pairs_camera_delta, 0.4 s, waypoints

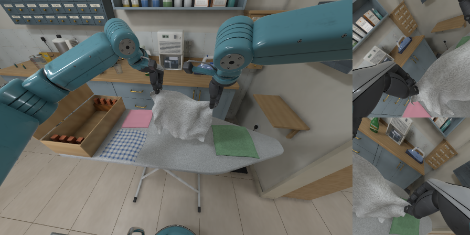R 130 -48 422, -3 76 65, 42 -58 70, 0, tips 15 39 124, 20 53 126, 4 53 124. L -78 -115 495, 0 74 68, -42 62 -66, 0, tips 16 -40 125, 23 -51 126, 5 -48 125. Base. Head 6 43. Camera 1395, 0 -73 -68

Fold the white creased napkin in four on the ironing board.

R: position x=+3 y=-9 z=-5 rotation rx=+0.0 ry=+0.2 rz=-0.1 thumb thumb_x=+1 thumb_y=+16 thumb_z=-6 index index_x=+0 index_y=-11 index_z=-4 middle middle_x=+0 middle_y=-3 middle_z=-1 | L: position x=-1 y=-11 z=-5 rotation rx=+0.0 ry=-0.3 rz=-0.1 thumb thumb_x=+1 thumb_y=-19 thumb_z=-8 index index_x=-3 index_y=+12 index_z=-6 middle middle_x=+0 middle_y=+5 middle_z=-2 | base forward=+0 left=+0 turn_left=+0.0
